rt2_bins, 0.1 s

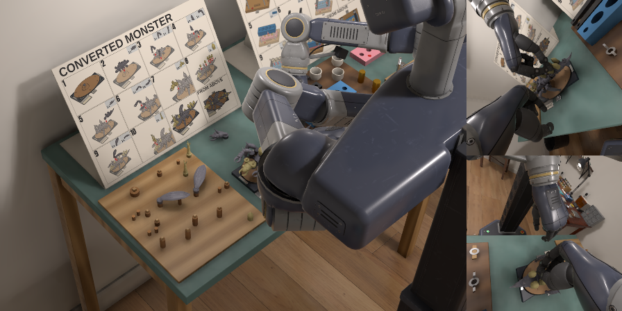R 430 -165 84, 3 2 -100, -70 71 0, 0, tips 13 46 122, 23 49 123, 3 48 121, -10 40 59, -21 40 54. L 320 -119 72, -5 40 -92, -95 -29 -8, 14, tips 15 -27 125, 15 -67 126, 7 -44 74, -10 -40 66, -21 -39 60. Base. Camera -403 787 1345, 50 -46 -73, -66 -75 1

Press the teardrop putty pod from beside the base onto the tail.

0 128 128 128 128 128 128 255 127 124 130 128 129 128 128 130 129 128 128 128 128 129 127 128 128 128 128 128 128 219 128 128 128 128 128 128 128 128 128 128 128 128 128 128 128 128 128 128
